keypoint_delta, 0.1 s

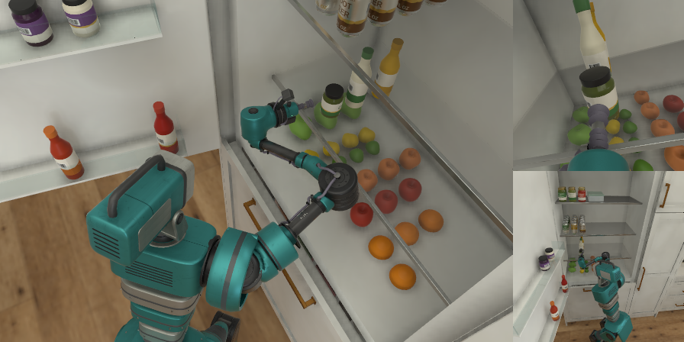R 160 896 836, 88 10 46, 46 0 -89, 40. Camera 971, 1 83 56, 100 -1 0

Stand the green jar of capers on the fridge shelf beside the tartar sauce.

R481455490494534497494534497
